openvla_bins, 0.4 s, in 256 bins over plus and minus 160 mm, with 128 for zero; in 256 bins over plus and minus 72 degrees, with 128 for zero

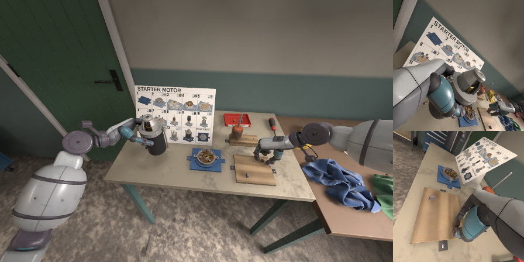R 320 138 696, 0 72 69, -84 -37 39, 12, tips 21 35 153, 23 81 155, 9 54 93. L -186 11 616, 95 26 16, -4 63 -78, 77, tips 13 -11 153, 32 -106 155, 8 -110 155. Base. Camera 611, 0 -73 -69

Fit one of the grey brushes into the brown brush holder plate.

128 126 127 128 128 128 10 128 132 128 129 124 128 128 128 128 128 128 128 128 128 128 133 128 128 128 128 128 128 128 128 128 128 128 128
